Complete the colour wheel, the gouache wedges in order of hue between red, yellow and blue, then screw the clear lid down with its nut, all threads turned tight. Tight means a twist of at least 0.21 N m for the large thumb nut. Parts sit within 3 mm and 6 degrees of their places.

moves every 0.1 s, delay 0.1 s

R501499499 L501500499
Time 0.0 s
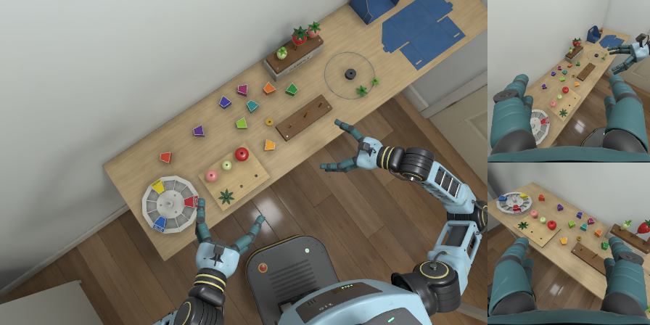C579 R566731307427558535533486593112t519434631i519566631m481566631r481434631e663740256 L493684256523550584596503472112t519566631i519434631m481434631r481566631e438708174

R501497499 L501497499
R500490499e499491501 L501490499e500491501
R500481499e499482501 L500481499e500482501
R500473499e499475501 L500473498e500475502
R501469498e499473502 L500469498e500473504
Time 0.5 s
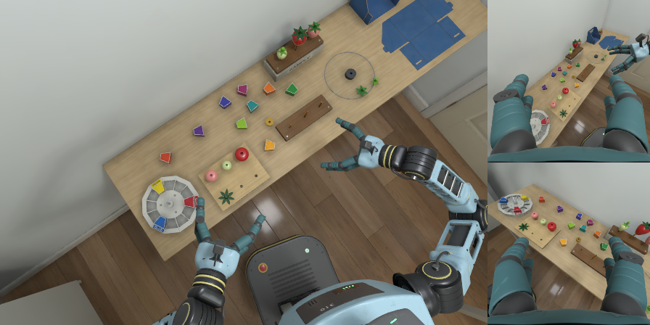C579 R566725307427558535533486593112t519434631i519566631m481566631r481434631e663735257 L493678256523550584596503472112t519566631i519434631m481434631r481566631e438703175

R501470499e499474502 L501470499e500474505
R501475499e500476500 L501475499e500476501
R500482499e501478497 L501482499e500478493
R500491499
hold
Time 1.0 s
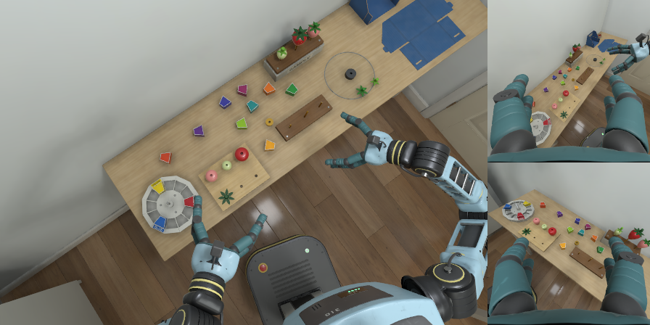C579 R566716307427558535533486593112t519434631i519566631m481566631r481434631e663725256 L493668256523550584596503472112t519566631i519434631m481434631r481566631e438693174

hold
hold
hold
hold
B501499501
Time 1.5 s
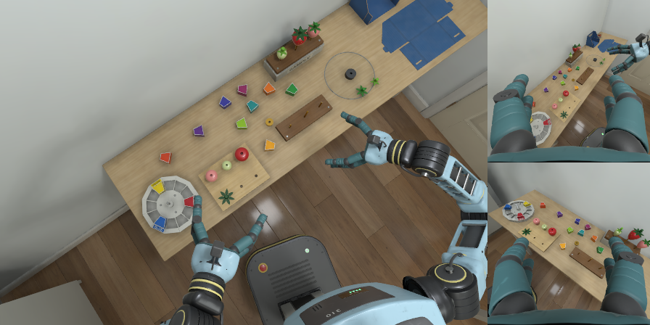C579 R566716307427558535533486593112t519434631i519566631m481566631r481434631e663725256 L493669256523550584596503472112t519566631i519434631m481434631r481566631e438693174

B504494503
B509486506
B515478510
B521471514
B525464517
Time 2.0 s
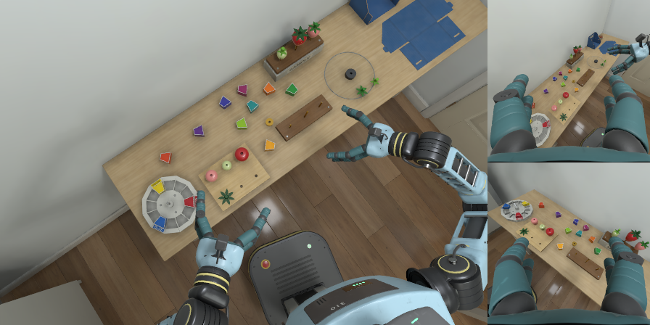C579 R569715315426558533530485594112t519434631i519566631m481566631r481434631e667725268 L497668262520550584597503475112t519566631i519434631m481434631r481566631e444693179

B529458519
B533453522
B536450524
B537447525
B538446526
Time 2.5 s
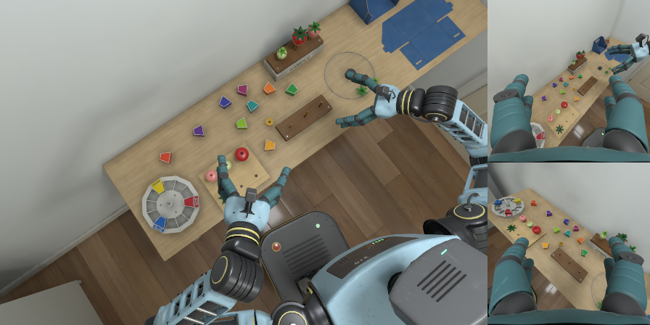C579 R574716338423558527523486596112t519434631i519566631m481566631r481434631e675725295 L507668280514550586598503482112t519566631i519434631m481434631r481566631e458693191

B539445526
B538446525
B536448524
B534452523
B531456521
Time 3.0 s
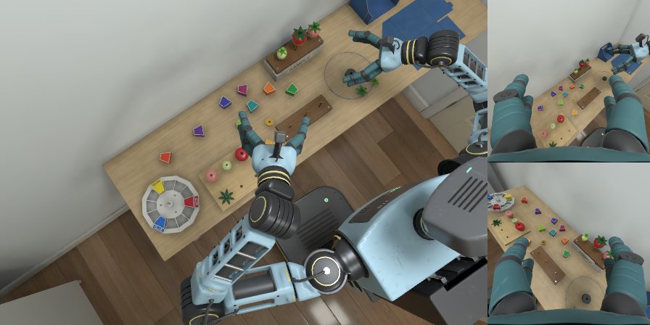C579 R579716369421558519513486598112t519434631i519566631m481566631r481434631e683725335 L518668305505550586600503492112t519566631i519434631m481434631r481566631e478693211

B527462518
B523468515
B518475512
B512482509
B506490505
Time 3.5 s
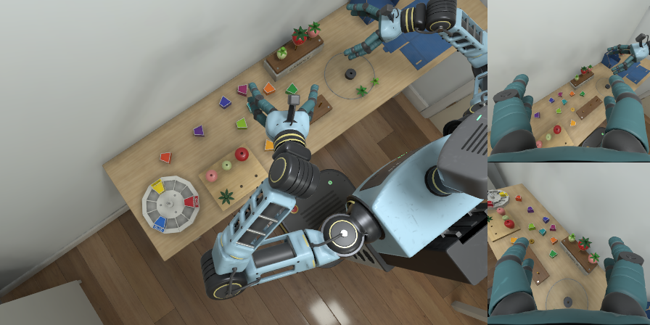C579 R580716389420558514507486599112t519434631i519566631m481566631r481434631e686725365 L523668321500550587600503498112t519566631i519434631m481434631r481566631e491693226

hold
hold
hold
hold
hold
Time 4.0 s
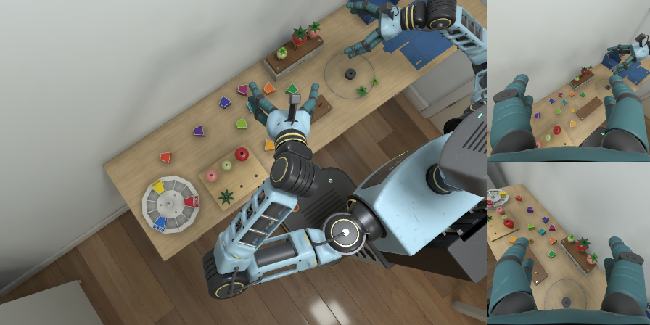C579 R579716388420558514507485599112t519434631i519566631m481566631r481434631e686725366 L522668320500550587600503499112t519566631i519434631m481434631r481566631e491693226

hold
hold
hold
hold
hold
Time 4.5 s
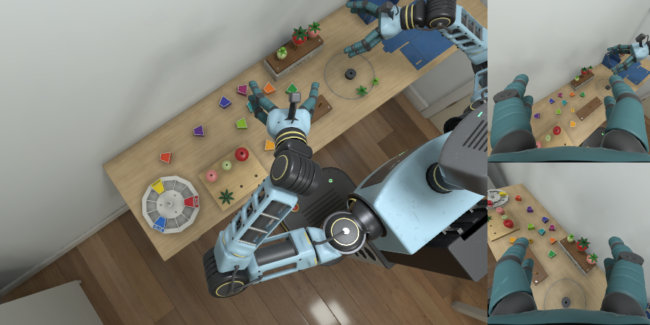C579 R580716389420558514507486599112t519434631i519566631m481566631r481434631e686725366 L522668320500550587600503499112t519566631i519434631m481434631r481566631e491693226

hold
L511501502500503492500t500495500i500505500m500505500r500495500
L523502504499507482500t500488500i500512500m500512500r500488500
L535501506498510471500t500488500i500512500m500512500r500488500
L542499506497513462500t500489500i500511500m500511500r500489500
L547494505496514454500t500489500i500511500m500511500r500489500
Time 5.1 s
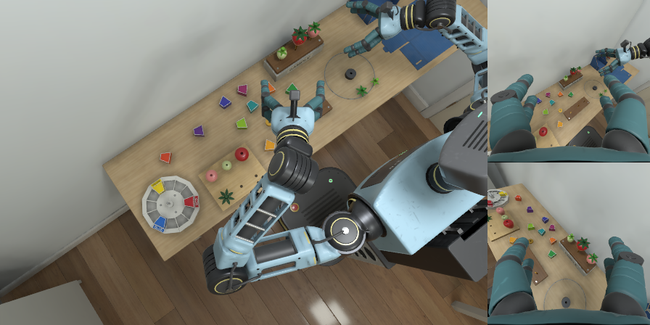C579 R580716389420558514507486599112t519434631i519566631m481566631r481434631e686725366 L529669322514550586599485492097t519556631i519443631m481443631r481557631e490694229

L548488504494514449500t500489500i500511500m500511500r500489500
L544480502491513446500t500489500i500511500m500511500r500489500
L537475502489513445500t500489500i500511500m500511500r500489500
L528471503488512444500t500489500i500511500m500511500r500489500
L519469504486511444500t500495500i500510500m500510500r500490500
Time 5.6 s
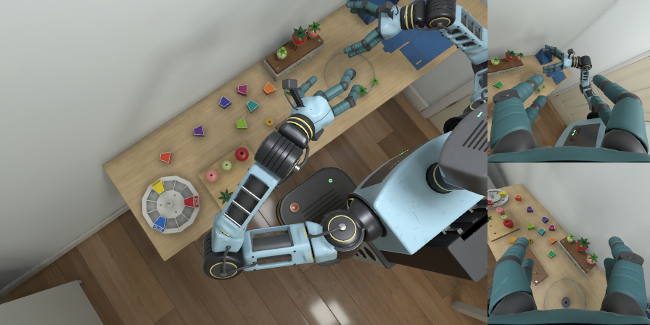C579 R580716389420558514507486599112t519434631i519566631m481566631r481434631e686725366 L551662323565525571551416483064t519539631i519459631m481459631r481541631e489703237

L510468506485510444500t500495500i500505500m500505500r500495500
L501468509483509445500t500499500i500501500m500501500r500499500
L492470513482509445500t500492498i500510498m500510498r500490498
L484474516481509446500t500499500i500501500m500501500r500499500
L477480520480509446500t500492499i500513498m500513498r500487498
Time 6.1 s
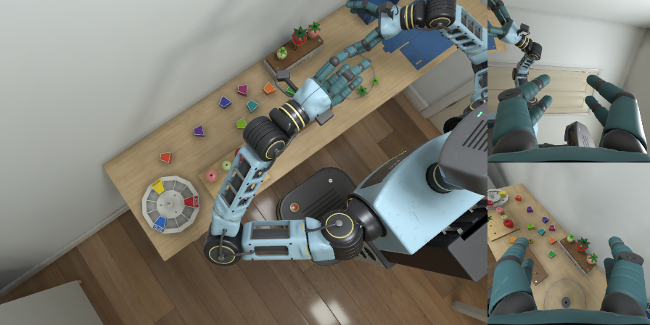C579 R580716389420558514507486599112t519434631i519566631m481566631r481434631e686725366 L553647327578480560470405507046t519531631i519469631m481469631r481531631e490712243

L470486524479509446500t500502500i500498500m500498500r500502500
L465493529478508447500t500502500
L461501532478508447500
L459511535477508448500
L457520538477509448500
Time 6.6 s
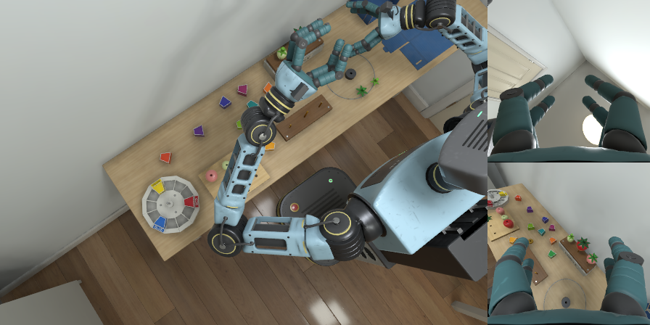C579 R580716389420558514507486599112t519434631i519566631m481566631r481434631e686725366 L538642340554446564416463540047t519532631i519469631m481469631r481531631e493721247

L458531540476509448500
L459540541476508448500
L462550541476508449500
L466557540477508450500
L472564539477507451500
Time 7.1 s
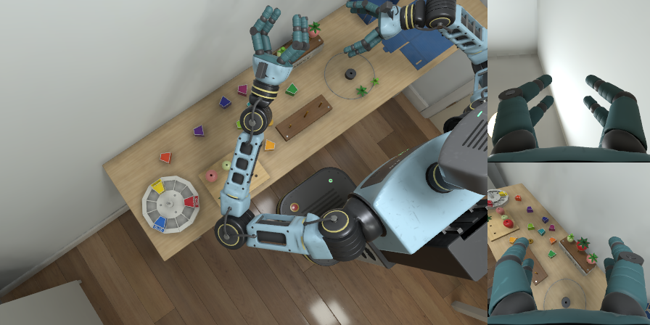C579 R580716389420558514507486599112t519434631i519566631m481566631r481434631e686725366 L519658359519444581427547550048t519532631i519468631m481468631r481532631e498731251

L478568536477507453500
L485572532478506455500
L490574529478506457500
L497576525479506458500
L502577523479505459500
